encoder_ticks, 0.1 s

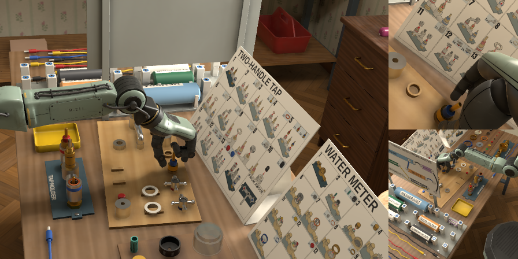R joints -16 22 71 3 -53 -5, 713 210 49, 5 1 -100, 94 34 5, 24, tips 19 26 149, 20 86 150, 8 52 89, -13 48 80. Torso joints 757. Base. Camera 620 -978 929, 10 83 -55, 99 -6 9
1867,2304,2854,2081,1441,1992,24,19,26,149,20,86,150,8,52,89,-13,48,80,757,0,0,2048

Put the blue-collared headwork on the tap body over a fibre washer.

1867,2305,2832,2082,1463,1990,16,19,31,149,20,80,150,8,52,90,-13,48,80,757,0,0,2048
